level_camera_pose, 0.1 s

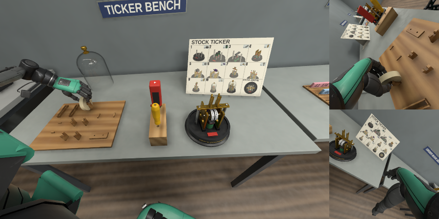R 472 184 97, 1 100 0, 6 0 100, 96, tips 15 -12 123, 21 106 124, 4 106 125, -13 107 122, -28 104 102. L -451 396 483, -1 97 25, -100 -1 -2, 30, tips 15 -24 125, 21 -70 125, 4 -69 126, -12 -70 122, -28 -72 109. Base. Head 24 38. Camera 1281, -4 72 70, 100 6 0
R618546274501600500506500600096t500500500i500500500m500500500r500500500l500500500 L387599371499597525400499498030t500500500i500500500m500500500r500500500l500500500 B500500500 E500500

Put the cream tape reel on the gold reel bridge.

L387599371499597525400499498019t500494500i500504500m500506500r500505500l500505500
